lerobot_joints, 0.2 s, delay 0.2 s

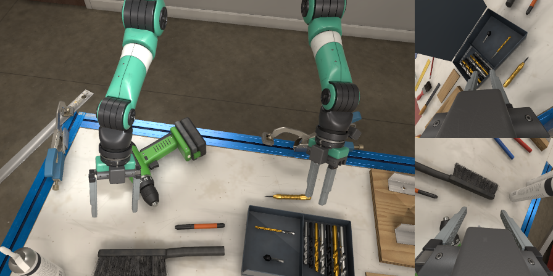R joints 2 11 69 -2 -49 -30, 441 -225 1037, 51 -5 -86, 39 -88 28, 80. L joints 12 -12 95 9 -49 -62, 331 242 1043, 57 0 -82, -59 -70 -41, 28. Torso joints 613. Base. Camera 702 44 1788, -55 -10 -83, -17 99 0
{"right_j1.pos": 2.5, "right_j2.pos": 10.9, "right_j3.pos": 69.4, "right_j4.pos": -1.9, "right_j5.pos": -49.4, "right_j6.pos": -29.6, "right_grip.pos": 100, "left_j1.pos": 12.2, "left_j2.pos": -12.4, "left_j3.pos": 94.9, "left_j4.pos": 9.0, "left_j5.pos": -48.8, "left_j6.pos": -61.7, "left_grip.pos": 35, "t1.pos": 613.4, "forward.pos": 0.0, "left.pos": 0.0, "turn_left.pos": 0.0}

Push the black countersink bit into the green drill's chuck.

{"right_j1.pos": 2.6, "right_j2.pos": 11.1, "right_j3.pos": 69.3, "right_j4.pos": -1.8, "right_j5.pos": -49.4, "right_j6.pos": -29.7, "right_grip.pos": 100, "left_j1.pos": 12.0, "left_j2.pos": -12.2, "left_j3.pos": 94.8, "left_j4.pos": 8.9, "left_j5.pos": -48.8, "left_j6.pos": -61.4, "left_grip.pos": 35, "t1.pos": 613.4, "forward.pos": 19.6, "left.pos": -7.5, "turn_left.pos": -4.2}
